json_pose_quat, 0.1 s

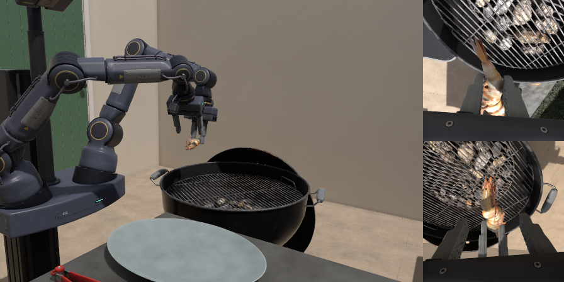R 450 221 1031, -16 43 -89, -94 -34 0, 65. L 427 303 979, 3 -24 -97, 99 15 0, 23. Camera 1160 -756 1255, -52 82 -21, 84 54 2
{"right": {"position": [0.450, 0.221, 1.031], "rotation": [0.135, -0.795, 0.559, 0.193], "gripper": 0.065}, "left": {"position": [0.427, 0.303, 0.979], "rotation": [0.092, 0.648, 0.752, -0.082], "gripper": 0.023}}

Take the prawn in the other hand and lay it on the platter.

{"right": {"position": [0.449, 0.227, 1.020], "rotation": [0.133, -0.797, 0.556, 0.194]}, "left": {"gripper": 0.017}}
